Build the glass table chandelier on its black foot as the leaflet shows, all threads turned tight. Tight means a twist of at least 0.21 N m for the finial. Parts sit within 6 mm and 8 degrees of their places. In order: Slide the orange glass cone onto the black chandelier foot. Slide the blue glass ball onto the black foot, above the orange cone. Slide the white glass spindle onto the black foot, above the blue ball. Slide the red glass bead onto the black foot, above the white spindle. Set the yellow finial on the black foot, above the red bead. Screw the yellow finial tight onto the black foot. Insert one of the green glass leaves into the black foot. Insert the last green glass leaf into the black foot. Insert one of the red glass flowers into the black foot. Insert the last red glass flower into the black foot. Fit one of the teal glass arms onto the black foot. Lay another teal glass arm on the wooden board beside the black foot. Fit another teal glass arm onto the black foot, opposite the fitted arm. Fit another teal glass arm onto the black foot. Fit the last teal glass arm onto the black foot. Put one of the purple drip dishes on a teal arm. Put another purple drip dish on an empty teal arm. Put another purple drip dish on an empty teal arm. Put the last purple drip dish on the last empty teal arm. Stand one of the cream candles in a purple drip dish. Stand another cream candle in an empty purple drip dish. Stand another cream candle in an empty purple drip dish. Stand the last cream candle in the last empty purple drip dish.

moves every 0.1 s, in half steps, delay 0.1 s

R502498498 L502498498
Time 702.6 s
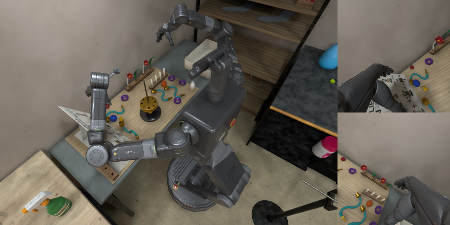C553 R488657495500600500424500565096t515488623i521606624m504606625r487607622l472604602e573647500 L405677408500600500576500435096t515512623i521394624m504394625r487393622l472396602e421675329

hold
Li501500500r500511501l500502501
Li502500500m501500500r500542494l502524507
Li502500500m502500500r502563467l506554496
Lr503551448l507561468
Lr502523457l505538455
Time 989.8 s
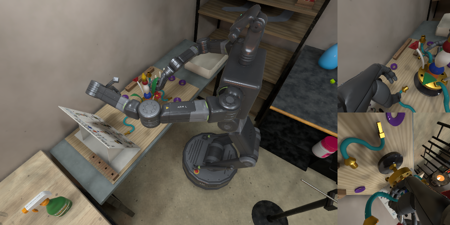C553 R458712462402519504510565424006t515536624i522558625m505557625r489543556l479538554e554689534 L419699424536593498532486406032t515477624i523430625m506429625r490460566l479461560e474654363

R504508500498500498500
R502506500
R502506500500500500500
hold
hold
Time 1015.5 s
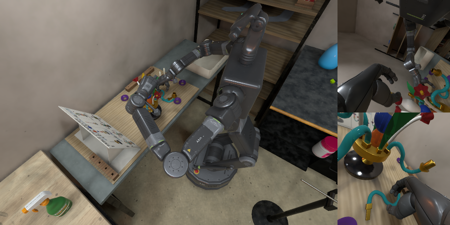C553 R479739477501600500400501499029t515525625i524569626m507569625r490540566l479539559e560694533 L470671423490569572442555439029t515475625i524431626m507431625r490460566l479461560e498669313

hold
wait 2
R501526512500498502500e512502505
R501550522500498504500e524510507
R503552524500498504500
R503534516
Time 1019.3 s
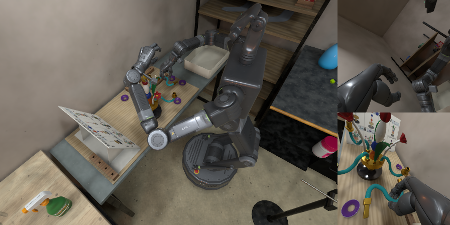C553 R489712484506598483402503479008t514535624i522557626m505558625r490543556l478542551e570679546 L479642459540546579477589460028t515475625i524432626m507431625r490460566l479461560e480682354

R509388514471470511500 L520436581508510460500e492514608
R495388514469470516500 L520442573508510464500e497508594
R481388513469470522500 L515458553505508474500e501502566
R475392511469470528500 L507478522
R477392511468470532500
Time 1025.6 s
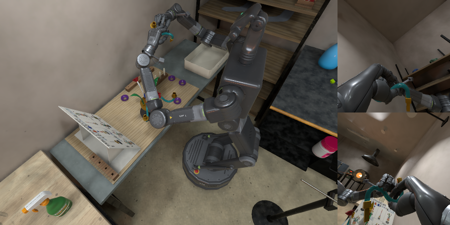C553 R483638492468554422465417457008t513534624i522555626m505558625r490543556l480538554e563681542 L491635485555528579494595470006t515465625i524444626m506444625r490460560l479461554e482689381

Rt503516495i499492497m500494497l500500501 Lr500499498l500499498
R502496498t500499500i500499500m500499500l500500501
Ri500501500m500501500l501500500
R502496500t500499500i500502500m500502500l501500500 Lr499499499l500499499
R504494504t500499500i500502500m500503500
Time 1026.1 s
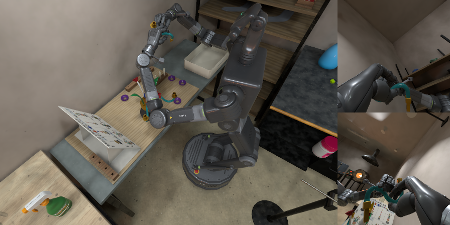C553 R483638492468554422465417457012t512531625i522557626m506559625r489543556l479538554e563681542 L491635485555528579494595470006t515465625i524444626m507444625r490459558l479460552e482689381

R507488510t500498500i499503500m500503500
R513480519t501493500i500510500m500508500r500499504l500500501 Lr500499499l500499499
R516474531t502494499i501511499m500508500l500500503
R520468539i502508499r501497504
R520466541t502499500r500499505
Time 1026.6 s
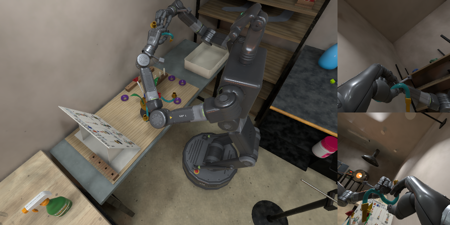C553 R486632501468554422465417457029t514525624i523568625m506569625r490540560l479538557e564678544 L491635485555528579494595470006t515465625i524444626m507444625r490458556l478458551e482689381

R517474529m501500500r500500504l501500501e506480508
R507488512i501500500r500500504l501501501e504486506
Rr500500502
Rr500500502l500501501
hold
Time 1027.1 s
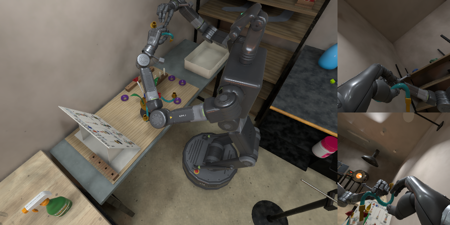C553 R487630504468554422465417457029t515525624i524569625m507568625r490541565l479539558e565675545 L491635485555528579494595470006t515465625i524444626m507444625r490458556l478458551e482689381

Rl500500501
Rl500500501
L496492496
L467474486494496498500
L433454475488492493500e473442477
L412448463484490491500
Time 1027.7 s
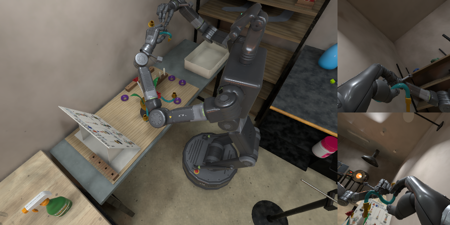C553 R488630504468554422465417457029t515525624i524569625m507568625r490541566l479539559e565675545 L484631483553530579497594466006t515465625i524444626m507444625r490458556l478458551e479684379

L408460457484490491500
L408478451484490491500
L409496447482490491500
L413516445482490491500e494474464
L419534444485492489500e496482462
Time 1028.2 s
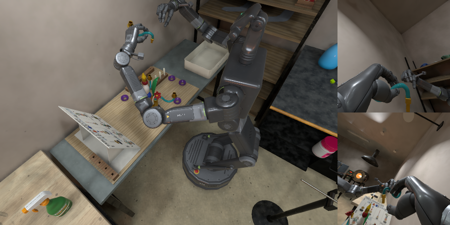C553 R487630504468554422465417457029t515525624i524569625m507568625r490541566l479539559e565675545 L458629469549539578510587451006t515465625i524444626m507444625r490458556l478458551e475673371

L429550442485492489500e500498464
L435562441483492489500e504508464
L443570445483492489500e506512466
L449574447485492487500e506514468
L455580450485494487500e510518470
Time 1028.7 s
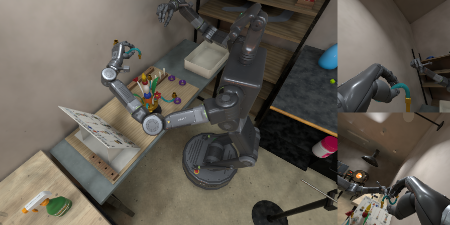C553 R487630504468554422465417457029t515525624i524569625m507568625r490541566l479539559e566675545 L443645457548544576522578441006t515465625i524444626m507444625r490458556l478458551e476674361

L460584452485494487500e507518474
L466590454483494487500
L474594459485494485500
L484598465485494485500
L496600470487494487500
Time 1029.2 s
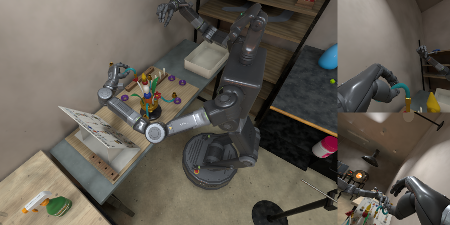C553 R487630504468554422465417457029t515525624i524569625m507568625r490541566l479539559e566675545 L434672445551548572536564432006t515465625i524444626m507444625r490458556l478458551e479681354

L505600474490496492500e519536477
L509602478e519538485
L513604481e518540495
L513600483e520542501
L511582489e516532507
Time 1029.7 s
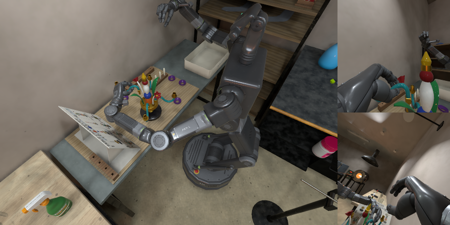C553 R487630504468554422465417457029t515525624i524569625m507568625r490541566l479539559e566675545 L436696440551548571538561431006t515465625i524444626m507444625r490458556l478458551e485692350

L506564492
L504534496
hold
hold
hold
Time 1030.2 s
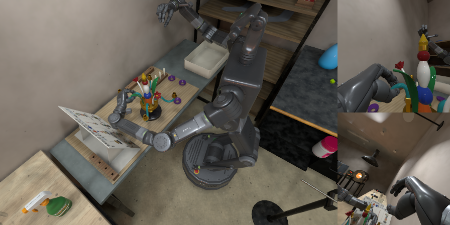C553 R487630504468554422465417457029t515525624i524569625m507568625r490541566l479539559e566675545 L437705439551548571538561431006t515465625i524444626m507444625r490458556l478458551e486695351

hold
hold
L502498500
hold
hold
hold
Lr500499499l501502502
hold
hold
Ll501502502
Ll502502502
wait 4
L502504500500498502500
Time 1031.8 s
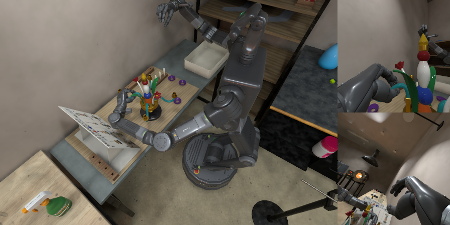C553 R487630504468554422465417457029t515525624i524569625m507568625r490541566l479539559e566675545 L437705439551548571538561431006t515465625i524444626m507444625r490457556l480462554e486695352

L502510500
L504510498500498502500
L502504498
L502502498
L502502500
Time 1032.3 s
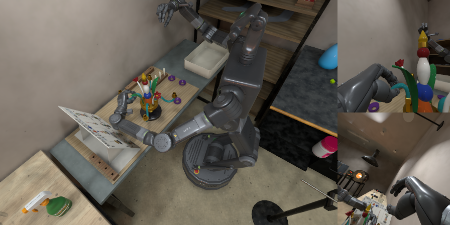C553 R487630504468554422465417457029t515525624i524569625m507568625r490541566l479539559e566675545 L437707439550549572538562431006t515465625i524444626m507444625r490457556l480462554e487696351

L502504500
L502506498
L502506498
L502506498
L502506498
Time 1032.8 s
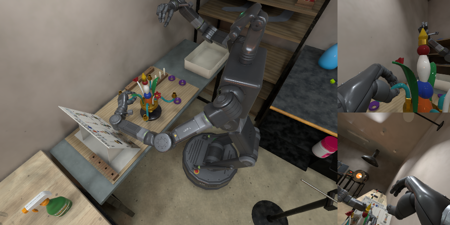C553 R487630504468554422465417457029t515525624i524569625m507568625r490541566l479539559e566675545 L437710439550549572538562431006t515465625i524444626m507444625r490457556l480462554e487697352

L502506498
L502504500
hold
hold
L502496498
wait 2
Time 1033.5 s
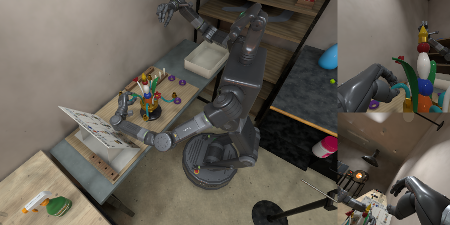C553 R487630504468554422465417457029t515525624i524569625m507568625r490541566l479539559e566675545 L437711439550549572538561431006t515465625i524444626m507444625r490457556l480462554e487697353

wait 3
L502498498
L502504498
L504512498
L504514500
L502510500
L502504500
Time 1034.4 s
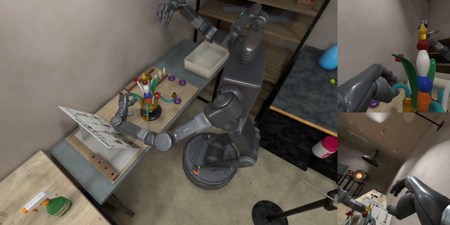C553 R487630504468554422465417457029t515525624i524569625m507568625r490541566l479539559e566675545 L437714439550549572538562431006t515465625i524444626m507444625r490457556l480462554e488698354

hold
hold
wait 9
L502498498
hold
hold
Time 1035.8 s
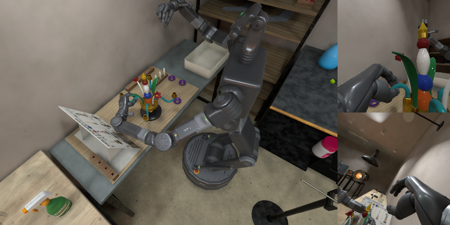C553 R487630504468554422465417457029t515525624i524569625m507568625r490541566l479539559e566675545 L437714439550549572538562431006t515465625i524444626m507444625r490457556l480462554e488698354

hold
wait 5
R506538504510498497500t500498500i500502500m500502500 L502496498t503474489i497515494m499511494l500500501
R507580510520494491500t500493500i500507500m500508500 Lt501489497i499506498m500505498l499500500
R507602514527494489500t500487500i500513500m500513500 L502494498t500501500i500499500m500499500l501500500
R507604514529494489500t500484500i500516500m500516500 L504492496t500501500l501500500e502506502
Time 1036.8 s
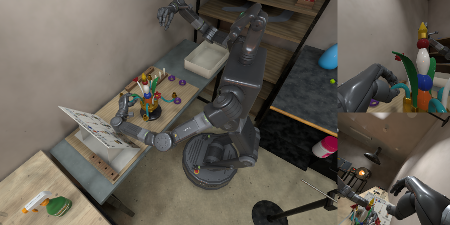C553 R488643506473564428462424447042t515518625i524576625m507576625r490541566l479539559e568678545 L437714439550549572538561431008t515466625i525444626m507443626r490457556l479462554e488698354

R509602512528494491500t500486500i500514500m500514500 L507484488t500501500i499498500m500498500l501500500
R509602510526494491500e518510505 L509474480t500501500i499498500m500498500
R509600510526494491500 L512460471t501503500i499495500m500496500r500500501
R509602512529494489500 L514454465t501508499i500490499m500491499r500501502l500500502
R507600512528494491500 L509468474t500505499r500502506
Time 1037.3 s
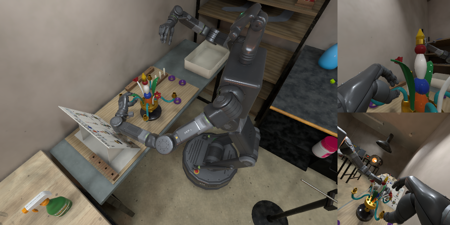C553 R490671510482582445460443428070t515505625i524589625m507590625r490541566l479539559e573681546 L439707434549549572538562431018t515471625i523438626m507438625r490457557l479462555e490698347

R505602512526494491500 Lr500501504l500499504
R505602512526494491500 L502498500r500501506
R507604512528494491500e510510499 Lr500501505l500499503
R509600510528494493500e510508501 Li500501500
R509600510528494493500e508510498
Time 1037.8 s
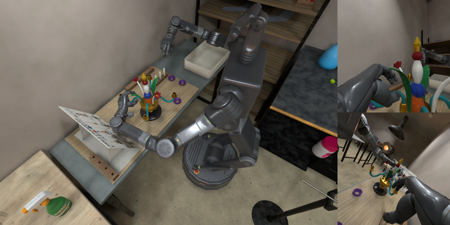C553 R492697514490593464461463416070t515504624i524589625m507590625r490541566l479539559e575685546 L439705433550549572538562431027t515474624i524432625m507432625r490460564l479461559e490698345

R509602510528494493500 Lr500500501
R507604512528494493500
R507604512528496493500
R507600512528496495500
R510592508524494495500
